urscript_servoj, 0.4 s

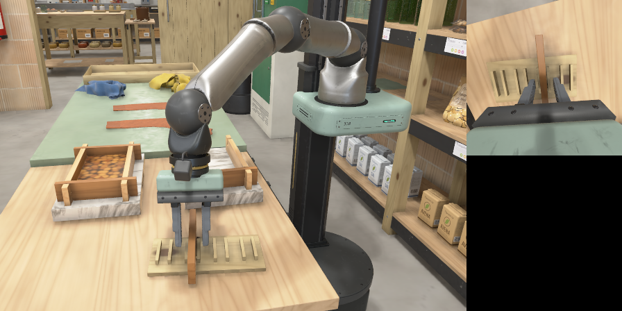R joints 49 73 6 41 1 58 -41, 574 -534 36, 20 -3 -98, -13 -99 0, 36. Torso joints 495. Camera 1165 -585 443, -90 19 -39, 20 98 1
servoj([0.8600, 1.2683, 0.1105, 0.7118, 0.0261, 1.0066, -0.7182])
rq_move(171)
set_torso([0.495])

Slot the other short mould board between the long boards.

servoj([0.8601, 1.2667, 0.1106, 0.7141, 0.0261, 1.0055, -0.7181])
rq_move(254)
